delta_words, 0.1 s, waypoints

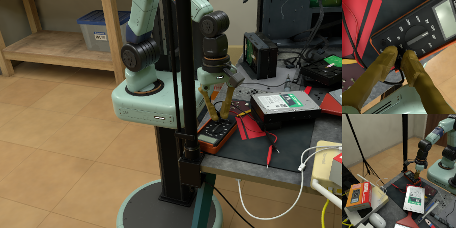R 81 490 778, 2 99 -11, -98 0 -20, 8. Camera 541, -4 53 85, 100 8 0

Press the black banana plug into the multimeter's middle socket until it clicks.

R right 1 down 1 tipaway 0 open 1
